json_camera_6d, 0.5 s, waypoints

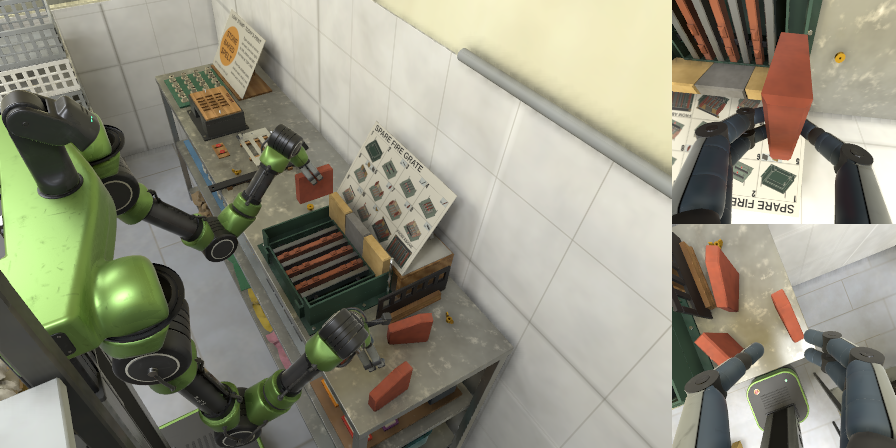R 87 301 1142, 39 61 69, 21 67 -71, 44, tips 0 -31 145, 12 30 146, -12 30 146. L -71 -154 1525, 44 51 74, -44 -60 67, 24, tips 0 21 145, 12 -20 146, -12 -20 146. Base. Camera 1247, 1 -70 -71
{"right": {"position": [0.087, 0.301, 1.142], "rotation": [0.897, -0.420, -0.136, 0.209, 0.675, -0.708], "gripper": 0.044, "thumb": [0.000, -0.031, 0.145], "index": [0.012, 0.030, 0.146], "middle": [-0.012, 0.030, 0.146]}, "left": {"position": [-0.071, -0.154, 1.525], "rotation": [-0.782, 0.622, 0.038, -0.443, -0.598, 0.668], "gripper": 0.024, "thumb": [0.000, 0.021, 0.145], "index": [0.012, -0.020, 0.146], "middle": [-0.012, -0.020, 0.146]}, "base": [0.000, 0.000, 0.000]}

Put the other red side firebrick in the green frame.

{"right": {"position": [0.038, 0.252, 1.274], "rotation": [0.563, -0.812, 0.156, 0.757, 0.430, -0.492], "gripper": 0.044, "thumb": [0.000, -0.031, 0.145], "index": [0.012, 0.030, 0.146], "middle": [-0.012, 0.030, 0.146]}, "left": {"position": [-0.073, -0.149, 1.531], "rotation": [-0.779, 0.626, 0.035, -0.451, -0.598, 0.663], "gripper": 0.010, "thumb": [0.000, 0.001, 0.137], "index": [0.012, -0.003, 0.139], "middle": [-0.012, -0.004, 0.140]}, "base": [0.000, 0.000, 0.000]}
